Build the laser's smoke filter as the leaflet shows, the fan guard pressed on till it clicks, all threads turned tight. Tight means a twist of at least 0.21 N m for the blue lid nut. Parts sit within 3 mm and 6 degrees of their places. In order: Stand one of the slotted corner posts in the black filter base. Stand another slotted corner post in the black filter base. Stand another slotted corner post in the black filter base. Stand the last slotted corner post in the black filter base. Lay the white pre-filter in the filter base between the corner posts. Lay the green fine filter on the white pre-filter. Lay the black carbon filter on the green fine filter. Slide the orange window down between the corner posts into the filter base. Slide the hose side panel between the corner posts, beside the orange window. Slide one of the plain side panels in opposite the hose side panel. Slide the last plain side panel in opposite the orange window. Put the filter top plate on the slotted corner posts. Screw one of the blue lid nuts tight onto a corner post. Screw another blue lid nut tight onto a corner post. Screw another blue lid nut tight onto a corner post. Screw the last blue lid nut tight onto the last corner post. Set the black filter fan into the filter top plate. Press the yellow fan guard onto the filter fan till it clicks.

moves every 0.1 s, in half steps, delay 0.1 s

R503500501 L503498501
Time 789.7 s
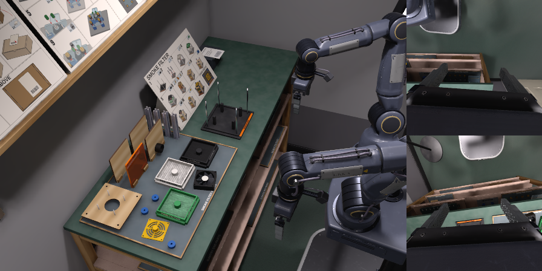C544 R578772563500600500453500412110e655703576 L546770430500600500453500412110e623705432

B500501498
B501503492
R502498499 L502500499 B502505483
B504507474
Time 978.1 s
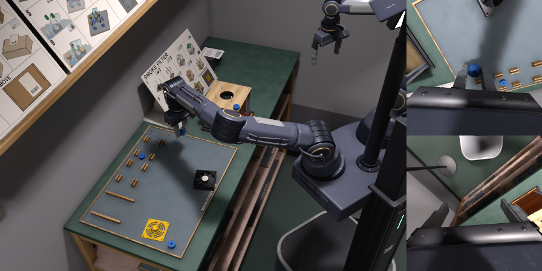C544 R609759616500600500414500449110e682690587 L464800566500600500428500431027e507734502

L551476600500474500500e496496570
L551476600500472500500e498498573
L551476600501474502500e502498576
L551478595501474502500e505502577
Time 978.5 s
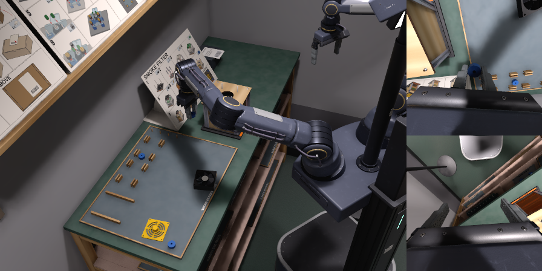C544 R609758616500600500414500449110e682690587 L474796587500600500442500418027e507734518

L552476597502474499500e509504581
L553476599502474499500e513506588
L550478598501474502500e518508590
L551478600501474502500e525510593
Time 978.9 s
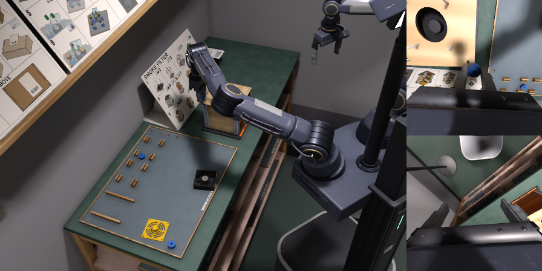C544 R610758616500600500414500449110e682690587 L485791608500600500459500409027e510735535

L552476597500474500500e532512598
L551478595500474500500e540516601
L548492590501476502500
L540508579501480502500
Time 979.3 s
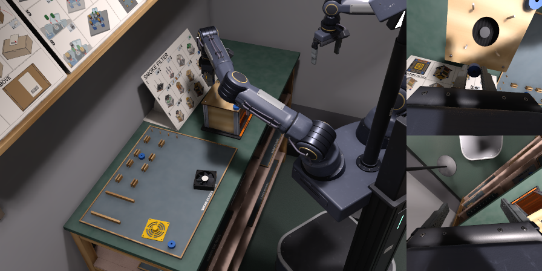C544 R610759616500600500414500449110e682690587 L497787630500600500479500402027e518738555

L527524551501488502500
L512534518
L502526499502498499500
hold
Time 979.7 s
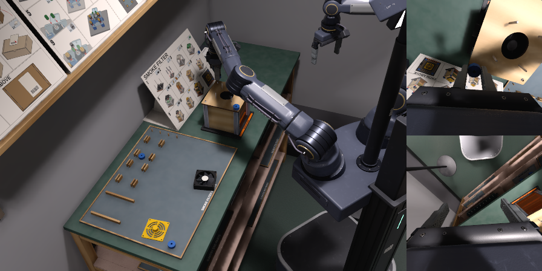C544 R610758616500600500414500449110e682690587 L500793637499600500484500401027e521741561

L502500499500500500500
L502498499
hold
L501502497
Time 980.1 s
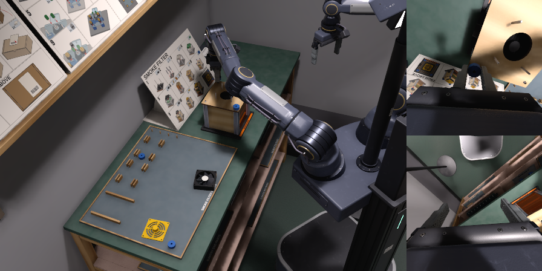C544 R610758616500600500414500449110e682690587 L500793637500600500485500401027e521741561

L501508497
L501510497
L502510499
L502510499
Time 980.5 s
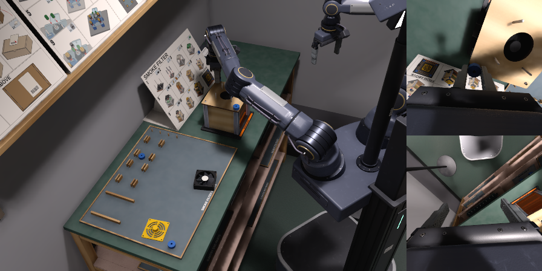C544 R610758616500600500414500449110e682690587 L500795637500600500485500401027e520742561

L504508498
L502498499
L501498497
hold
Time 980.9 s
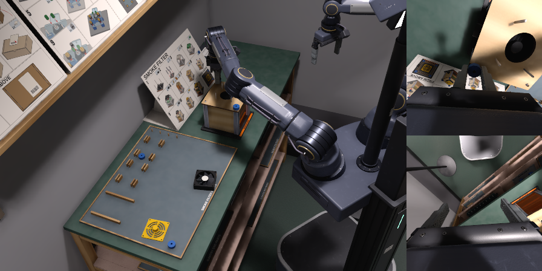C544 R610759616500600500414500449110e682690587 L500796637500600500485500401027e520742561

hold
hold
hold
L503492496
L503486496
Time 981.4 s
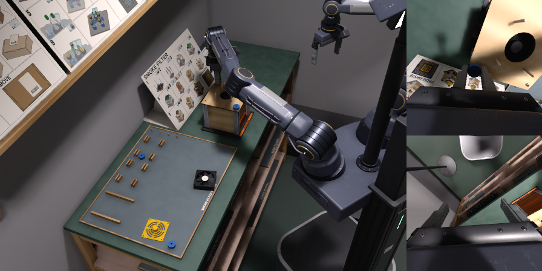C544 R610758616500600500414500449110e682690587 L500796637500600500485500401027e520742561

hold
L502494499
hold
hold
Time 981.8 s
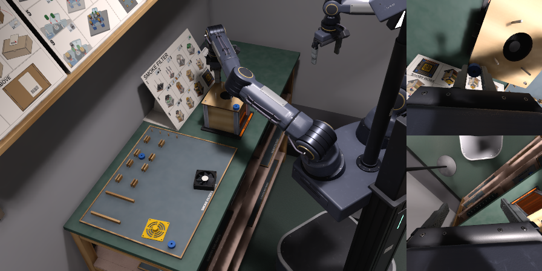C544 R610758616500600500414500449110e682690587 L500794637500600500485500401027e521741561

hold
hold
L501500497
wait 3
L501500497
L501502497
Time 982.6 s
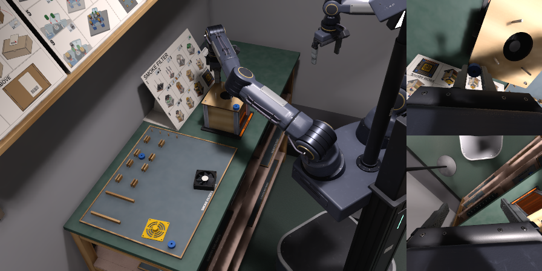C544 R610758616500600500414500449110e682690587 L500794637500600500485500401027e520741561

L501506497
L502508499
L502510499
L504508498
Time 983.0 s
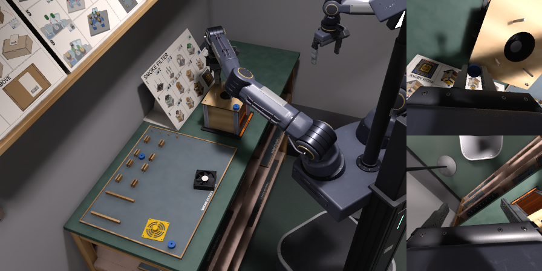C544 R610758616500600500414500449110e682690587 L500796637500600500485500401027e520742561

L502498499
L503498496
hold
hold
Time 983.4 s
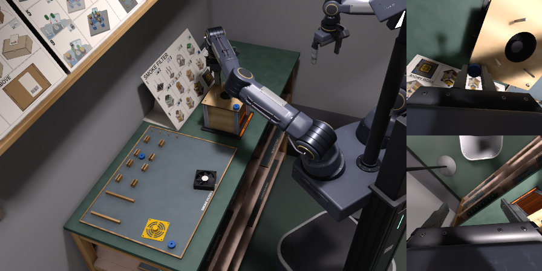C544 R610759616500600500414500449110e682690587 L500796637500600500485500401027e520742561

hold
hold
L503498496500508500500
L503498496500544500500
L503500496500584500500
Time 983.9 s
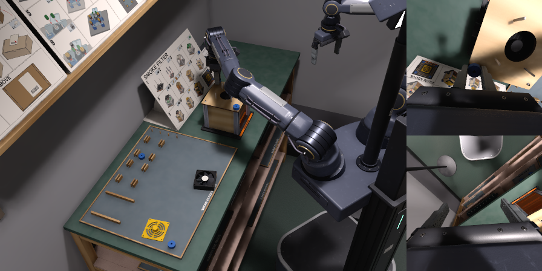C544 R610758616500600500414500449110e682690587 L500796637500600500472500404027e520742561

L503500496498606501500
L503500496498612501500e497512504
L503500496498612501500
L503500496498614501500
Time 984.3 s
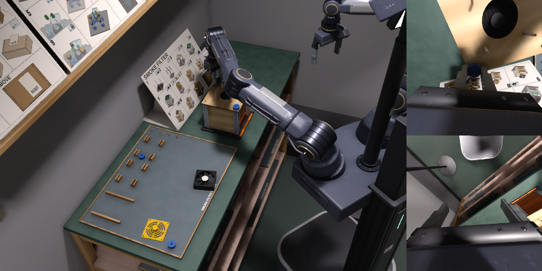C544 R610758616500600500414500449110e682690587 L500796637500600500413500450027e519743561

L503500496498614501500
L502500495498612501500e497512504
L502500495498610501500
L502500495498614501500
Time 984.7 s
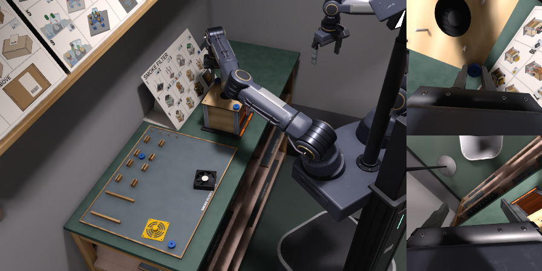C544 R610759616500600500414500449110e682690587 L500796637500600500404500528027e519745561

L500500496499614503500
L500500496499614503500e498510501
L500500496499612503500
L500500496501610502500
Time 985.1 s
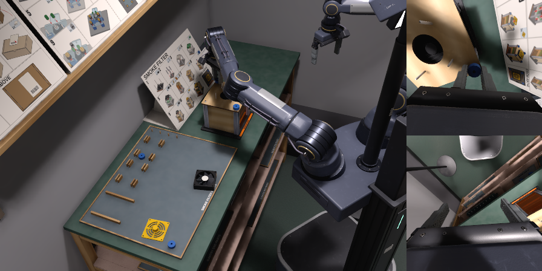C544 R610759616500600500414500449110e682690587 L500796637500600500454500589027e519746561

L500500496501612502500
L500500496501614502500e495510503
L498500496500610500500
L498500496500612500500
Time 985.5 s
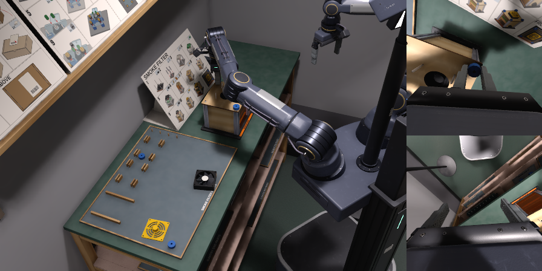C544 R610758616500600500414500449110e682690587 L500796637500600500532500595027e518747561

L499500498501612502500
L499500498501606502510e496510502
L499500498500568500509
L499500498500526500500
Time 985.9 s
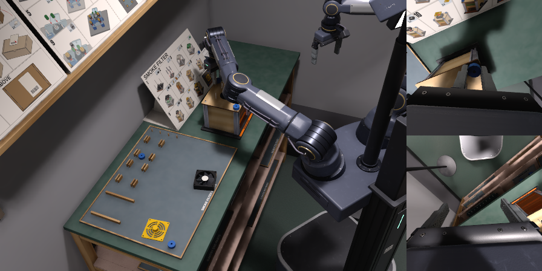C544 R610758616500600500414500448110e682690587 L500797637500600500585500553027e518748561

hold
L502498499501492502500
L504496498501454502500
L503496496500412500500
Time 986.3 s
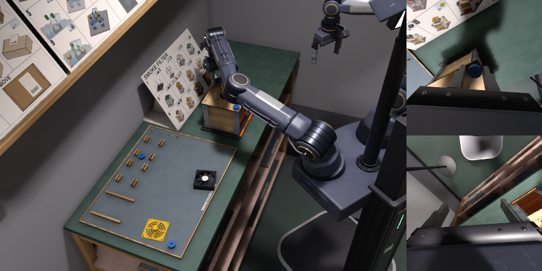C544 R610758616500600500414500449110e682690587 L500797637499600500579501562036e518747561

L503496496502390499500
L502498499502386499500e502500504
L502498499500386500500
L502498499500384500500
